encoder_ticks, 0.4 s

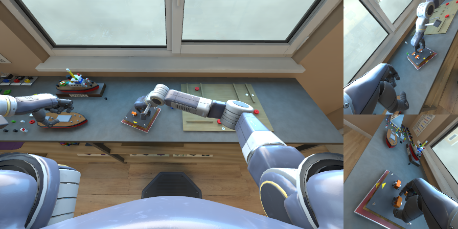R joints 2 61 -81 73 54 -51 5, 480 159 56, 5 0 -100, 42 91 3, 22, tips 14 21 124, 15 73 125, 6 43 74, -10 40 66, -22 40 59. L joints 102 64 -59 106 92 -94 -31, 344 420 232, 0 -1 -100, -88 48 0, 21, tips 17 -22 107, 17 -72 108, 6 -43 74, -10 -40 66, -21 -39 60. Torso joints 565. Base. Head 0 57. Camera 103 2 632, 54 0 -84, 0 -100 0
2069,2741,1125,2874,2662,1472,2103,22,14,21,124,15,73,125,6,43,74,-10,40,66,-22,40,59,3211,2775,1377,3259,3091,982,1697,21,17,-22,107,17,-72,108,6,-43,74,-10,-40,66,-21,-39,60,565,0,0,2048,2048,2700

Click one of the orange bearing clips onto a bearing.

2072,2760,1120,2883,2676,1465,2112,22,15,21,124,15,72,125,6,44,74,-10,40,66,-22,40,59,3211,2776,1377,3259,3091,981,1698,21,17,-22,107,17,-72,108,6,-43,75,-10,-41,67,-21,-38,59,564,0,0,2048,2048,2700
